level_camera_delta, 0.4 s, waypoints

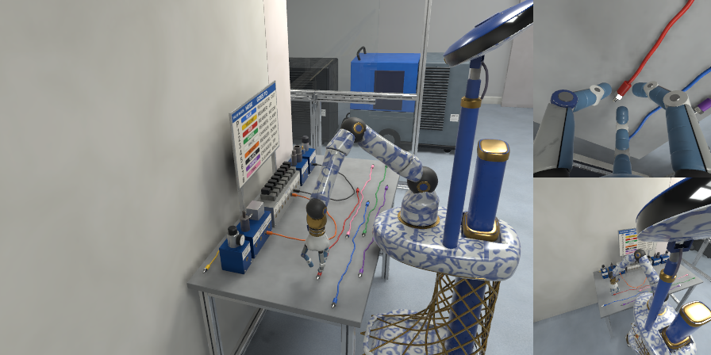R 124 1058 1328, 0 100 0, 96 -1 -29, 33, tips 0 -25 147, 21 12 147, -21 13 147. Base. Camera 1928, -3 45 89, 100 7 0

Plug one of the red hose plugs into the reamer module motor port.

R507532496500501500501t500501500i500500500m500500500 B500500500
